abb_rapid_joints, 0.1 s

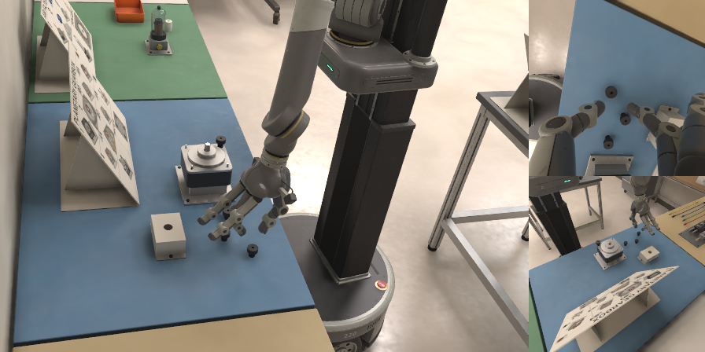R joints -42 48 4 107 -34 18 61, 471 387 85, 18 8 -98, 98 11 19, 36, tips 0 -32 176, 30 121 160, 0 27 178, -30 120 161. Torso joints 884. Base. Camera 961 1364 1044, -37 -72 -59, -92 37 12
MoveAbsJ [-41.8,48.3,4.3,107.4,-33.8,17.8,61.1], vmax, fine, tool0;
g_MoveTo 35.6;
Set_thumb [0.0,-32.2,175.6];
Set_index [30.3,121.4,160.0];
Set_middle [0.0,26.7,178.3];
Set_ring [-30.3,119.6,161.5];
Set_torso [884.4];
Set_base [0.0,0.0,0.0];

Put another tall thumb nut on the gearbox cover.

MoveAbsJ [-43.8,52.1,4.0,102.5,-32.6,22.8,55.9], vmax, fine, tool0;
g_MoveTo 36.0;
Set_thumb [0.0,-31.1,175.9];
Set_index [30.3,125.4,156.0];
Set_middle [0.0,28.1,178.3];
Set_ring [-30.3,122.6,158.5];
